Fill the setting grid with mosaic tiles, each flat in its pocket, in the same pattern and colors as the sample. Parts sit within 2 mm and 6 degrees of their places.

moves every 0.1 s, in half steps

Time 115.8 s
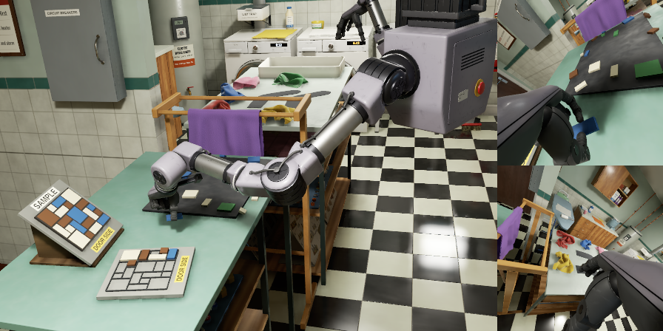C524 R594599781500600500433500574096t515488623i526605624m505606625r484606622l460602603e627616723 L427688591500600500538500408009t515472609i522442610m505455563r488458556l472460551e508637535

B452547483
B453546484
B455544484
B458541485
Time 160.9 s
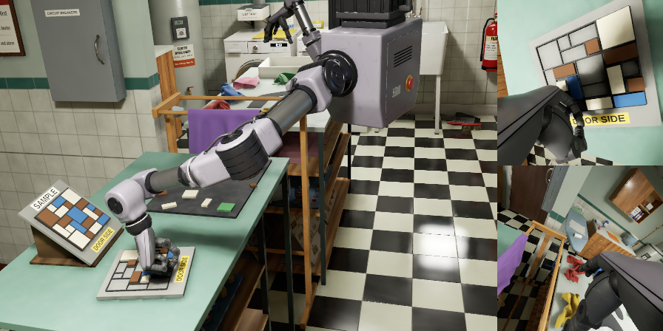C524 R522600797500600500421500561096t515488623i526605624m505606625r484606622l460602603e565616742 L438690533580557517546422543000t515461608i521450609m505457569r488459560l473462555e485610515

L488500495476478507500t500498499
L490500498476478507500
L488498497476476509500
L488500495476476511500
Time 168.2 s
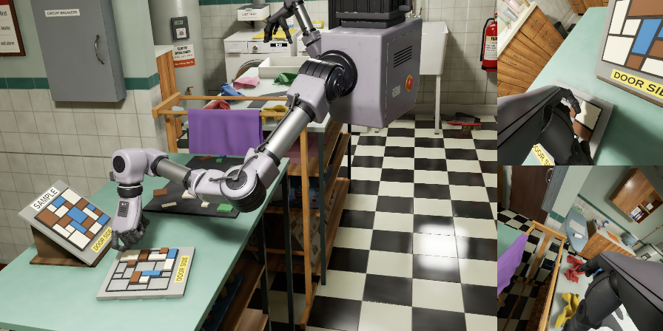C524 R522600797500600500421500561096t515488623i526605624m505606625r484606622l460602603e565616742 L408686563529591529549460577030t515485609i524422610m505457574r489460566l473463560e483641536

L486498551514532499500
L486498555514534501500
L486498557514534501500
L488500559512534501500
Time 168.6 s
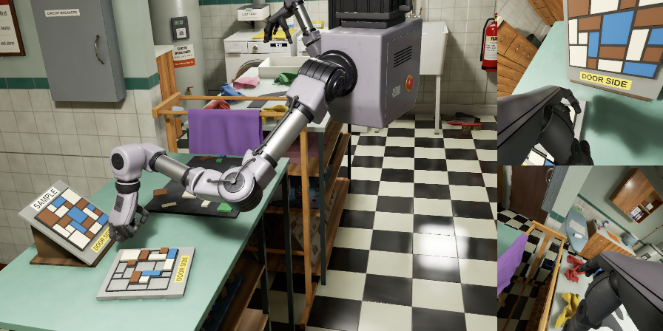C524 R522600796500600500421500561096t515488623i526605624m505606625r484606622l460602603e565616742 L405686574536588530566453558030t515485609i524422610m505457574r489460566l473463560e481644543

L489498561514536501500
L493500562514536503500
L493498562512534503500
L493498564512534503500
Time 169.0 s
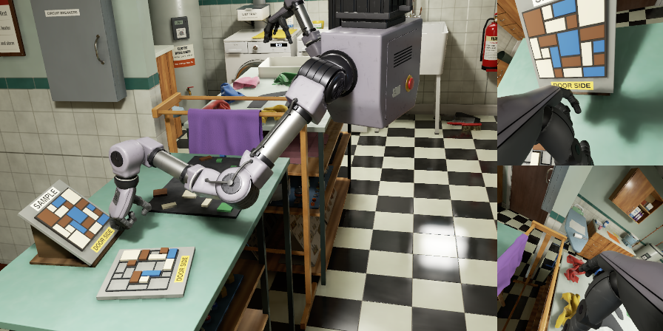C524 R522600796500600500421500561096t515488623i526605624m505606625r484606622l460602603e565616742 L404686587543586528579449534030t515485609i524422610m505457574r489460566l473463560e479648553

L493498564512536505500
L497500566512536505500
L499500566510536506500
L497500566510536508500
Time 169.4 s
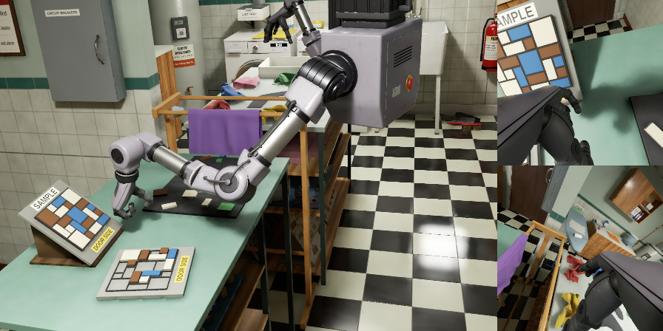C524 R522600796500600500421500561096t515488623i526605624m505606625r484606622l460602603e565616742 L403685601547585523587451507030t515485609i524422610m505457574r489460566l473463560e477650563

L499500568510536508500
L503500570510536508500
L503500570510536508500
L503500568510536508500
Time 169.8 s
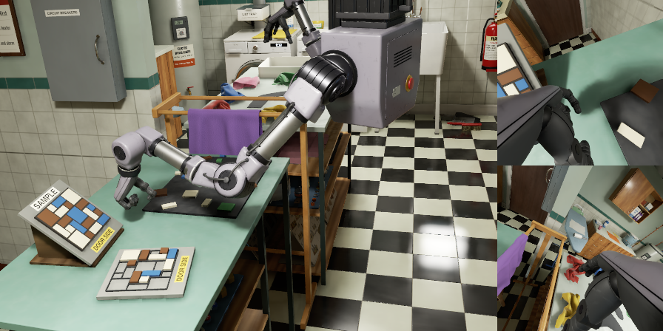C524 R522600796500600500421500561096t515488623i526605624m505606625r484606622l460602603e565616742 L403685616548586517587456478030t515485609i524422610m505457574r489460566l473463560e476651574

L505500566508536508500
L509500568508536510500
L509502568508534510500
L511502570508536510500
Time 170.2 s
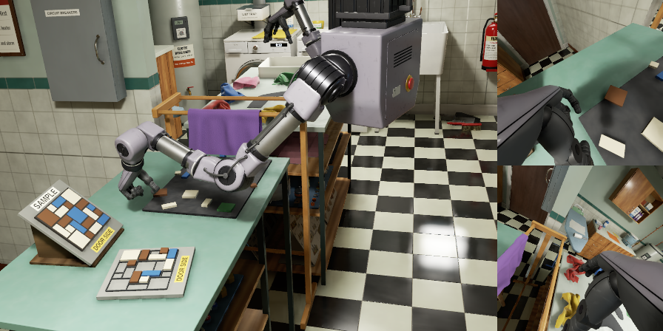C524 R522600796500600500421500561096t515488623i526605624m505606625r484606622l460602603e565616742 L405686631545589510581464453030t515485609i524422610m505457574r489460566l473463560e476652585

L513502570509536512500
L513502568509534512500
L515502565507536512500
L515500565507536512500
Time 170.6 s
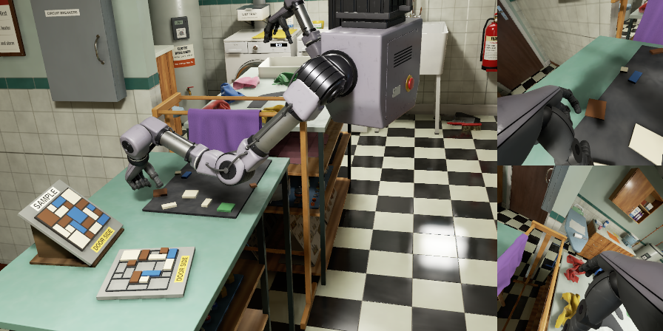C524 R522600796500600500421500561096t515488623i526605624m505606625r484606622l460602603e565616742 L407686645540592504567474431030t515485609i524422610m505457574r489460566l473463560e477651595

L517502565507536512500
L519502565509536514500
L519502563509534514500
L521502563507534514500
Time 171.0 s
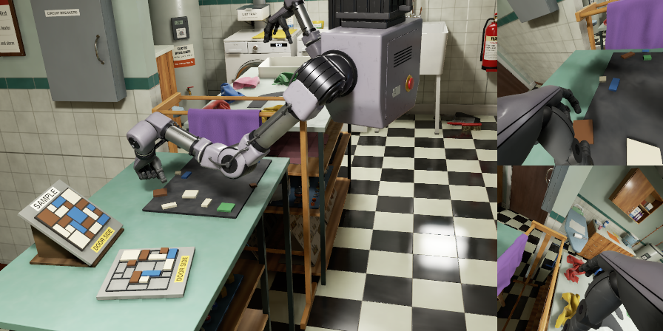C524 R522600796500600500421500561096t515488623i526605624m505606625r484606622l460602603e565616742 L411687659531595500548484414030t515485609i524422610m505457574r489460566l473463560e478650605

L521502561507534514500
L523504561507536514500
L523502561507536516500
L525502559507534516500
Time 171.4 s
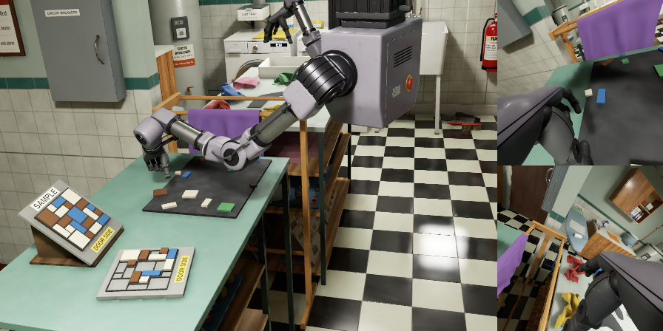C524 R522600796500600500421500561096t515488623i526605624m505606625r484606622l460602603e565616742 L416687672520598497525492404030t515485609i524422610m505457574r489460566l473463560e481647613

L524504557507534516500
L526508555505534514500
L530512555505534514500
L532514551505534514500
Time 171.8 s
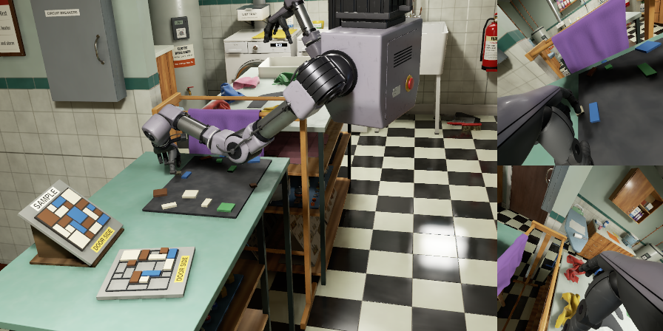C524 R522600797500600500421500561096t515488623i526605624m505606625r484606622l460602603e565616742 L421689684509600498500498400030t515485609i524422610m505457574r489460566l473463560e483645621

L534518545505532514500
L528516535504526510500
L519512523502518506500
L509510512500510504500
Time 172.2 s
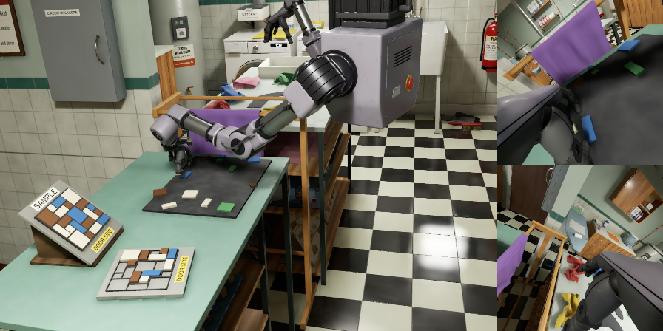C524 R522600796500600500421500561096t515488623i526605624m505606625r484606622l460602603e565616742 L427692692501600500481500402030t515485609i524422610m505457574r489460566l473463560e486644626

L504510504
hold
hold
hold
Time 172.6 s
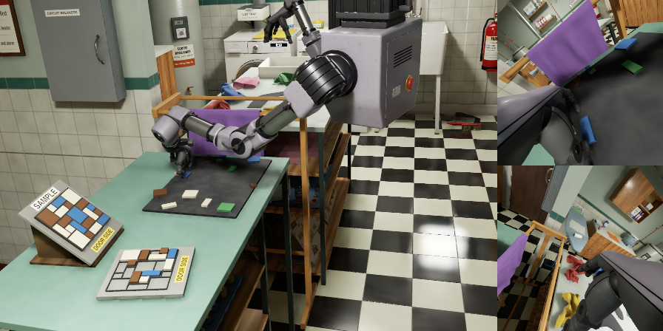C524 R522600796500600500421500561096t515488623i526605624m505606625r484606622l460602603e565616742 L427693692500600500480500402030t515485609i524422610m505457574r489460566l473463560e486644627

hold
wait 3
L500512502500496500500
L500524504500492500500
L502526502
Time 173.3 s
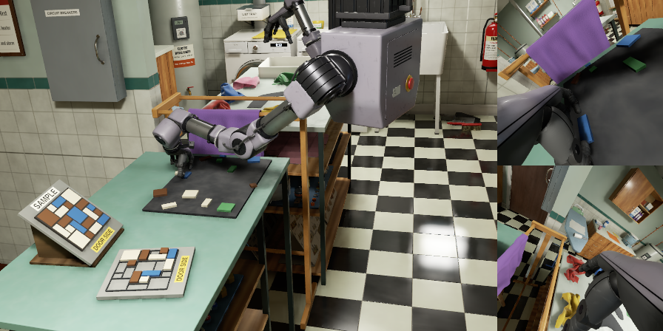C524 R522600796500600500421500561096t515488623i526605624m505606625r484606622l460602603e565616742 L427697693500600500483500401030t515485609i524422610m505457574r489460566l473463560e487644627

L500518500
hold
hold
hold
Lt501499500i500501500
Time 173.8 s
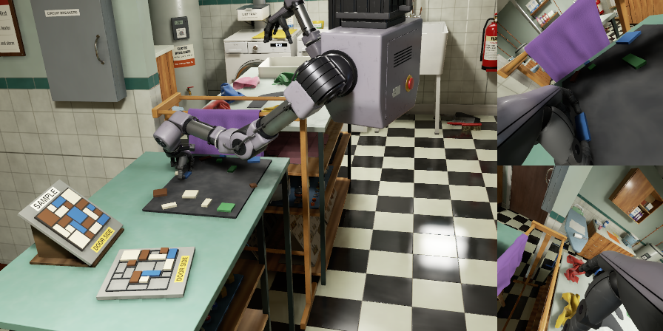C524 R522600796500600500421500561096t515488623i526605624m505606625r484606622l460602603e565616742 L427698693500600500483500401030t515485609i524422610m505457574r489460566l473463560e487644626

Lt501495500i500505499
Lt500495500
hold
Li500502499
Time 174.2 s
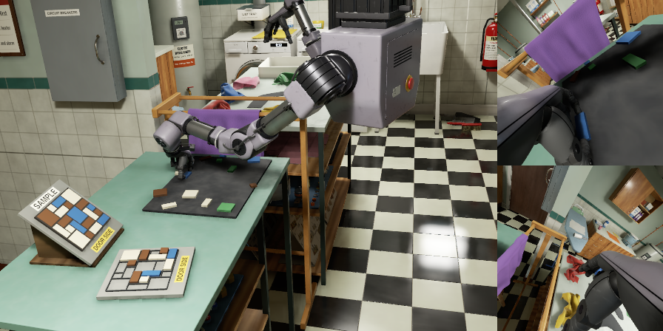C524 R522600796500600500421500561096t515488623i526605624m505606625r484606622l460602603e565616742 L427698693500600500483500401027t515482609i523425610m505457574r489460566l473463560e487644626

Lt501495499i500504499m500500498r500500498l500500498
L500502500t501492498i499507498m500500497r500500497
Lm500500497l500500497
Lm500500497r500500497
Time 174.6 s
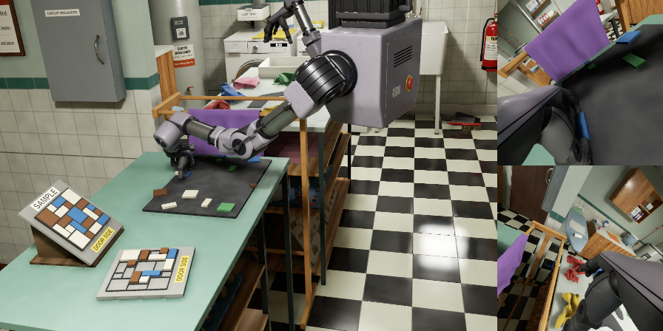C524 R522600796500600500421500561096t515488623i526605624m505606625r484606622l460602603e565616742 L427698693500600500483500401025t515481608i523425610m505457572r489460563l473463557e487644626

L500500500m500500497r500500497l500500498
Lm500500497l500500498
Lm500500497r500500497l500500498
hold
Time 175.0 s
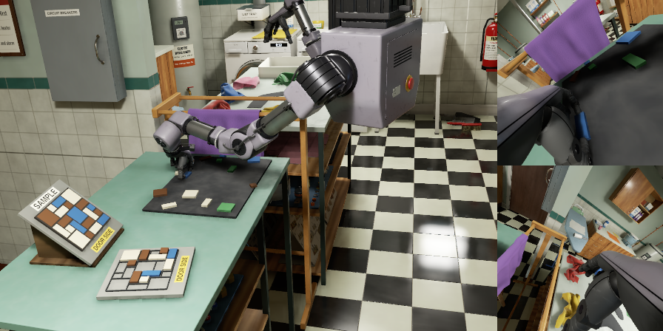C524 R522600796500600500421500561096t515488623i526605624m505606625r484606622l460602603e565616742 L427698693500600500483500401025t515481608i523425610m505457568r489460559l473463555e487644626

Lm500500497r500499497l500499498
hold
Lm500500497r500499498l500499498
hold
hold
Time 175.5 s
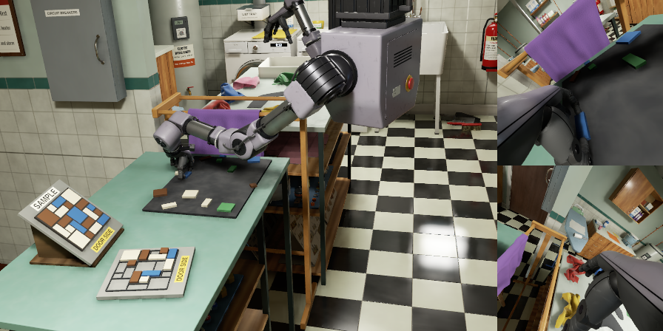C524 R522600796500600500421500561096t515488623i526605624m505606625r484606622l460602603e565616742 L427698693500600500483500401025t515481608i523425610m505457564r488459556l473461552e487644626

L502492502m500499499r500498499l500499499
L500480496
L495468474502498502500
L490462446500496502500
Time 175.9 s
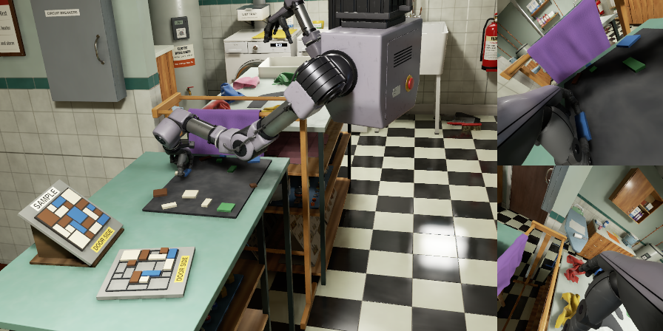C524 R522600797500600500421500561096t515488623i526605624m505606625r484606622l460602603e565616742 L427694691499600500484500401025t515481608i523425609m505456563r488457555l472461552e488646625

L487464419500496502500
L484470403500496502500
L481484393500494502500
L481494393500494502500
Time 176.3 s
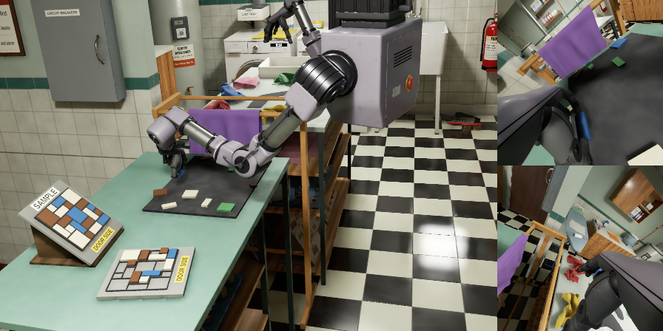C524 R522600796500600500421500561096t515488623i526605624m505606625r484606622l460602603e565616742 L424688674497600500487500401025t515481608i523425609m505456563r488457555l472460552e488655610

L481500393500496502500
L481500393500496502500
L482500397500494504500
L480500397502494504500
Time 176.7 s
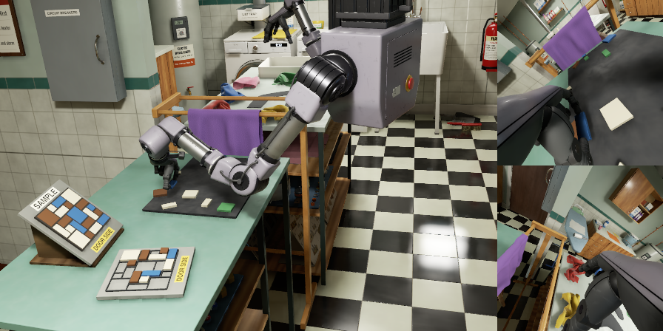C524 R522600796500600500421500561096t515488623i526605624m505606625r484606622l460602603e565616742 L419688649494600501491500400025t515481608i523425609m505456563r488457555l472460552e486659589

L481502395502496502500
L482500397500496502500
L481500395500494504500
L479500393500494504500
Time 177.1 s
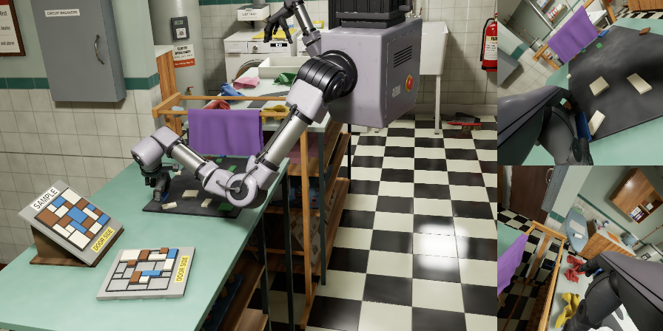C524 R522600797500600500421500561096t515488623i526605624m505606625r484606622l460602603e565616742 L415688626491600501495501400025t515481608i523425609m505456563r488457555l472460552e484657564

L479500393500496502500
L479500395502496502500
L482500397502494504500
L482500397500494504500
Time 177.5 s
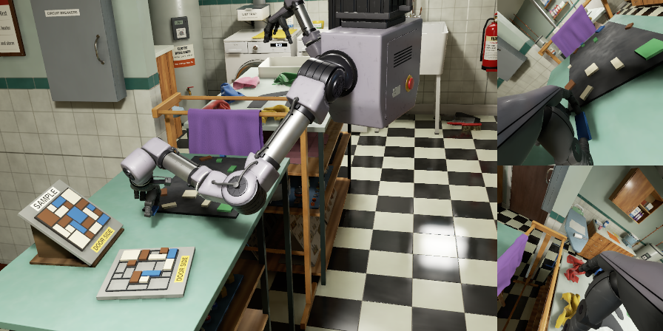C524 R522600796500600500421500561096t515488623i526605624m505606625r484606622l460602603e565616742 L410688603489599501499501400025t515481608i523425609m505456563r488457555l472460552e483645540

L481500395500494504500
L482500397502496504500
L482500397502496504500
L479500393500494504500
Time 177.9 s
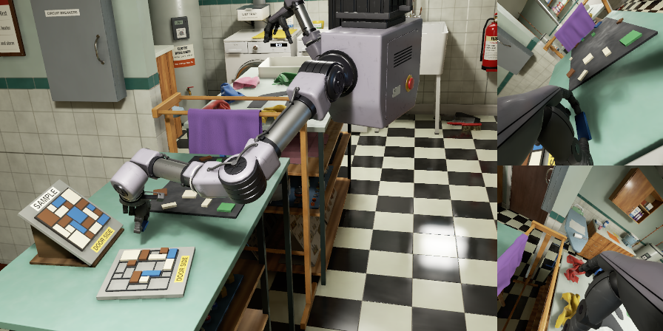C524 R522600796500600500421500561096t515488623i526605624m505606625r484606622l460602603e565616742 L406688580485599502503502400025t515481608i523425609m505456563r488457555l472460552e483626523

L482500399500494502500
L481502395500494502500
L481508395500496504500
L482516401500496504500
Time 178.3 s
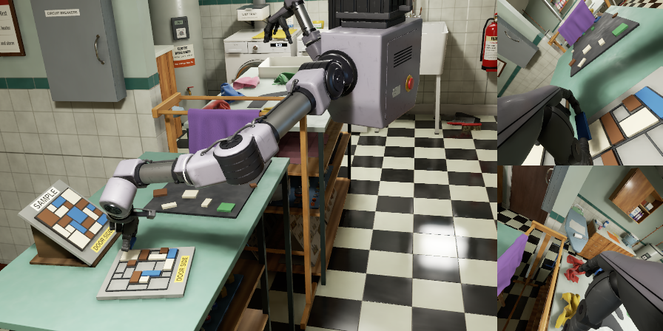C524 R522600796500600500421500561096t515488623i526605624m505606625r484606622l460602603e565616742 L402688561483599501507502400025t515481608i523425609m505456563r488457555l472460552e483613517

L485518419500496502500
L490516444500496500500
L497516472
L500512492
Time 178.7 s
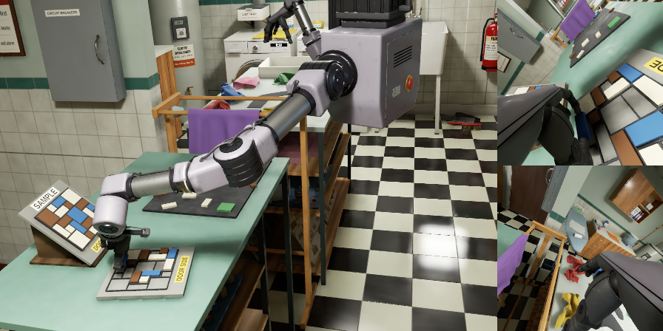C524 R522600796500600500421500561096t515488623i526605624m505606625r484606622l460602603e565616742 L399692545482598501510503401025t515481608i523425609m505456563r488457555l472460552e482616519

L500506500
Lt502493498m500499499l500499499
hold
hold
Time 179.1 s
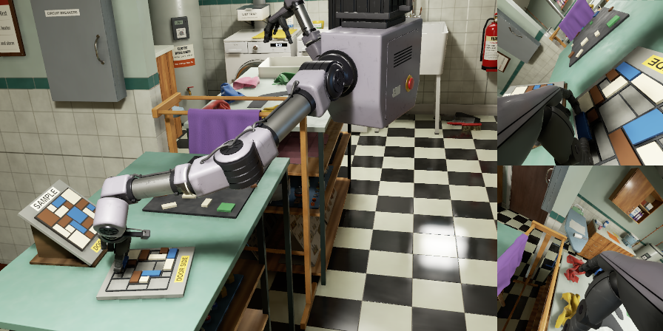C524 R522600796500600500421500561096t515488623i526605624m505606625r484606622l460602603e565616742 L399693545482598501510503401026t516481608i523425609m505455563r488457555l472460551e482617519

hold
hold
hold
L496504502500502510500
L492510502501502516500
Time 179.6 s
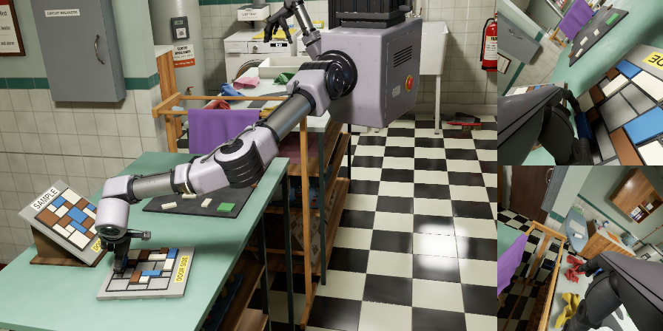C524 R522600796500600500421500561096t515488623i526605624m505606625r484606622l460602603e565616742 L398694545477597501509503400026t516481608i523425609m505455562r488457555l472460551e483617519

L496510500501502512500
L498508502
L502504500
L504504500
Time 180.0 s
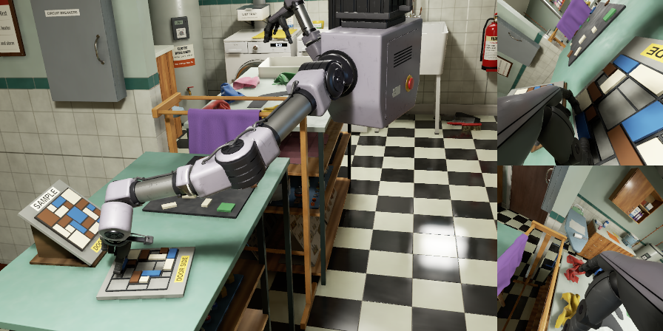C524 R522600797500600500421500561096t515488623i526605624m505606625r484606622l460602603e565616742 L398695545474597502508504400026t516481608i523425609m505455562r488457555l472460551e483617518

hold
L502500500
hold
hold
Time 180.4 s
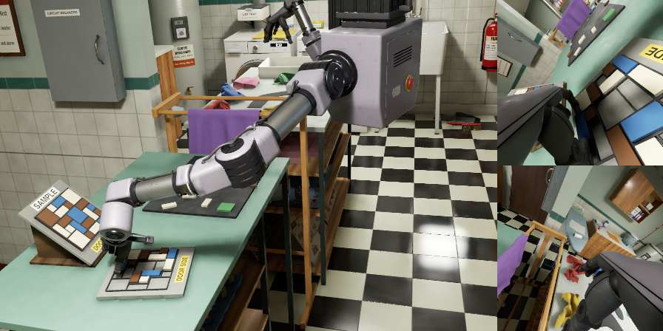C524 R522600796500600500421500561096t515488623i526605624m505606625r484606622l460602603e565616742 L398695545474597502508504400026t515481608i523426609m505455562r488457555l472460551e483616518

Lt501494499i499505499
Lt501498500i500502500
L502502500500500502500t500501500i500499500
L502500500
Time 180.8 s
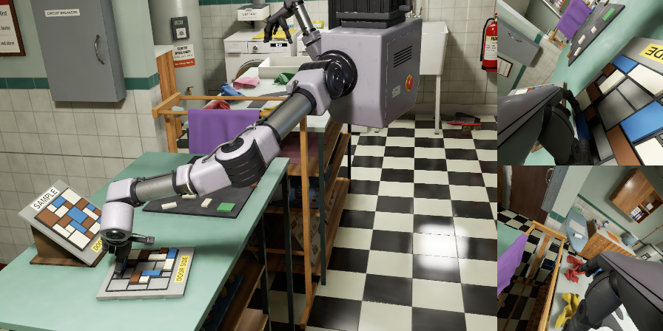C524 R522600796500600500421500561096t515488623i526605624m505606625r484606622l460602603e565616742 L399695545473596502508504400027t515482609i523425609m505455562r488457555l472460551e483616518

L500490500t500501500
L500480506500500498500t500501500i500498500
L503474526500496496500t500502500m500501502r500501502l500501501
L510474552500494494500i500499500m500501505r500501505l500501504
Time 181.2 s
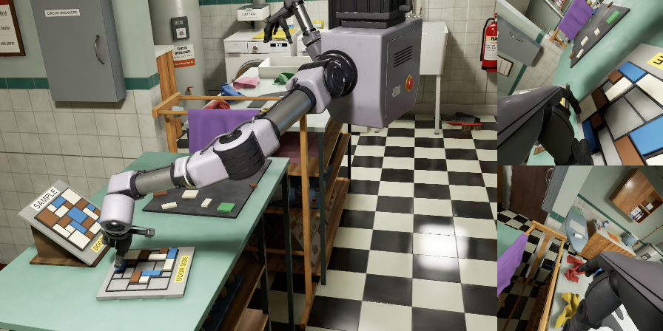C524 R522600796500600500421500561096t515488623i526605624m505606625r484606622l460602603e565616742 L399691549475597501510503401029t515483609i524423609m505455563r488457557l472460551e483611516

L517478577502492492500m500501506r500501505
L522482593502490492500m500500506r500501505l500501505
L522490601502488492500m500500506r500501505l500501504
L520496601502488492500m500500505r500501504l500501504
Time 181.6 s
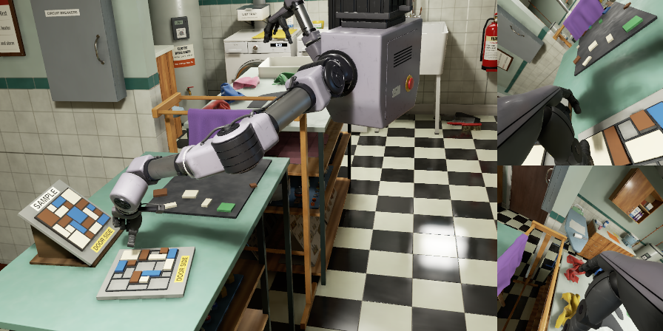C524 R522600796500600500421500561096t515488623i526605624m505606625r484606622l460602603e565616742 L404688568481598499518503402029t515484609i524423609m505456571r489459563l473461557e483607515

L521500605504488492500r500501503l500501503
L520500603504488492500m500500502r500501502
L520500599502486494500
L520500597500486494500
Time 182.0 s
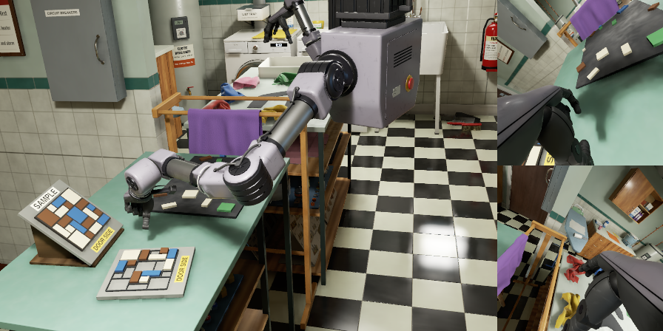C524 R522600796500600500421500561096t515488623i526605624m505606625r484606622l460602603e565616742 L408688588487599500526503403029t515484609i524423609m505456574r489460566l473462559e487629522

L520500599502488492500
L518500601502488492500
L518500599502488492500
L520502599502488492500
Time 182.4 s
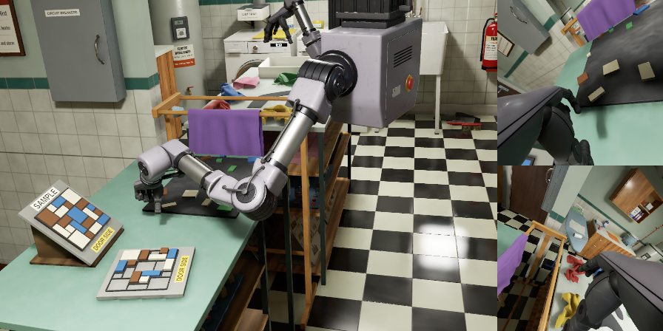C524 R522600796500600500421500561096t515488623i526605624m505606625r484606622l460602603e565616742 L413688612494600500536502407029t515484609i524423609m505456574r489460566l473462559e489651542

L520510601500488492500
L520518597500488492500
L517520579500490494500
L512518552500494496500
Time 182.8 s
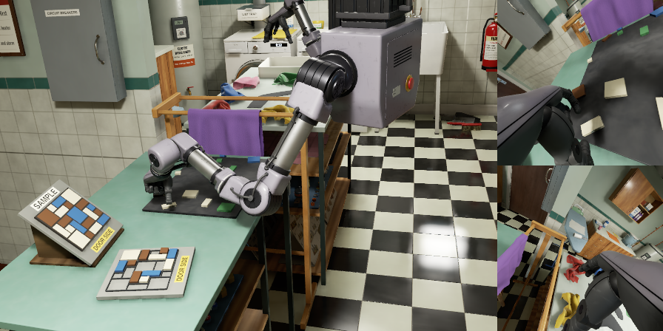C524 R522600797500600500421500561096t515488623i526605624m505606625r484606622l460602603e565616742 L418691631500600500543500410029t515484609i524423609m505456574r489460566l473462559e493663567

L505516526
L500512508
L500508500
hold
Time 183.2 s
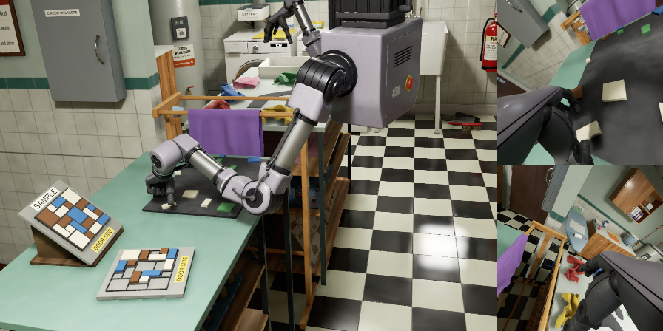C524 R522600796500600500421500561096t515488623i526605624m505606625r484606622l460602603e565616742 L418693633500600500543500410029t515484609i524423609m505456574r489460566l473462559e494665572

hold
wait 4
L500510500t500494500i499503501
L500520500500502500500t500493500i499505501
L500524500i499505500
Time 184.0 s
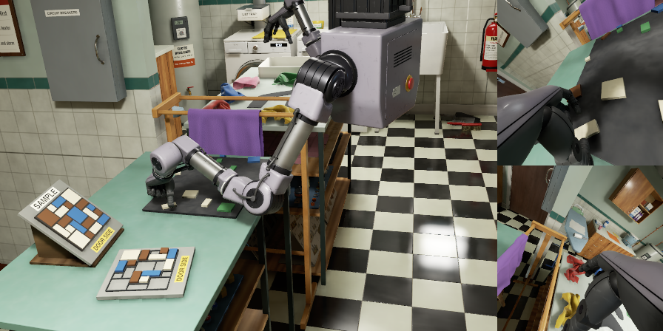C524 R522600796500600500421500561096t515488623i526605624m505606625r484606622l460602603e565616742 L418696633500600500543500410024t515480609i523426610m505456574r489460566l473462559e495665572

L498518500i499505500
Li499506500
Lt500499500
L500500500t500498500i499506500
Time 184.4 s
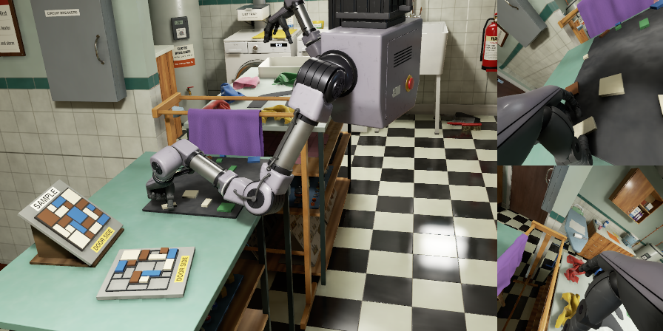C524 R522600796500600500421500561096t515488623i526605624m505606625r484606622l460602603e565616742 L418698633500600500543500409017t515477609i523433610m505456574r489460566l473462559e495665572

Lt500497500i499506500
Li499506500
Lt500497499i499506499
Lt500497499i499506499
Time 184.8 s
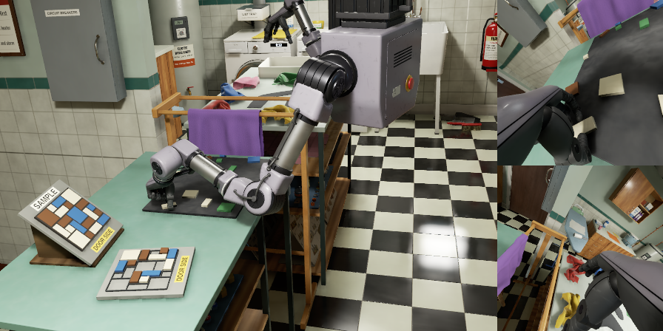C524 R522600796500600500421500561096t515488623i526605624m505606625r484606622l460602603e565616742 L418698633500600500543500410011t515474609i522440610m505456574r489460566l473462559e495665572

Lt500496500i499506500
Lt500499500i500502499
Lt501497498i500503497m500500498r500500498l500500498
Lm500500497r500500497
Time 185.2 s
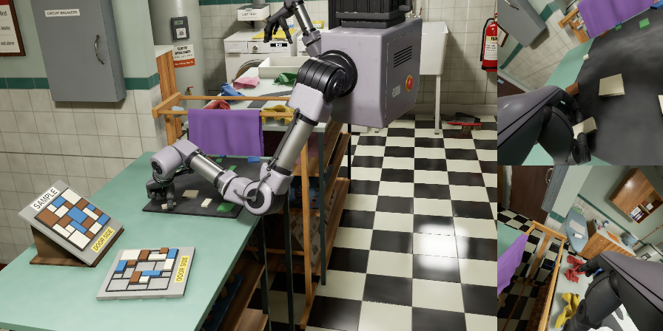C524 R522600796500600500421500561096t515488623i526605624m505606625r484606622l460602603e565616742 L418698633500600500543500410009t515473609i522442610m505456574r489460566l473462559e495665572

Lt501494498i500506498m500500497l500500497
Lm500500497r500500497
Li499507498m500500497r500500497l500500498
Lt500494498i499507496m500500497l500500498
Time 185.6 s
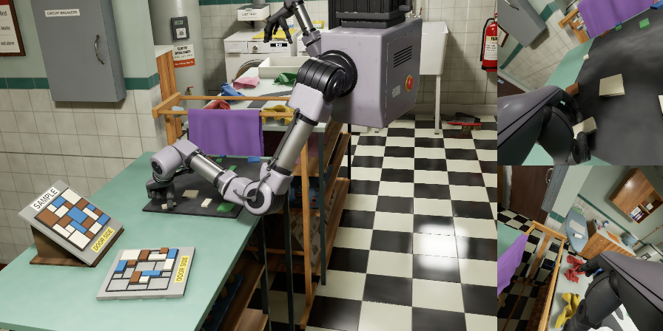C524 R522600796500600500421500561096t515488623i526605624m505606625r484606622l460602603e565616742 L418698633500600500543500410008t515472608i522442610m505456570r489460562l473462556e495665572

L502494500t501493498i500508496m500500497r500500497l500500498
L502482496500502500500
L499468474t501492497m500500497r500499497l500499498
L496462448500504500500
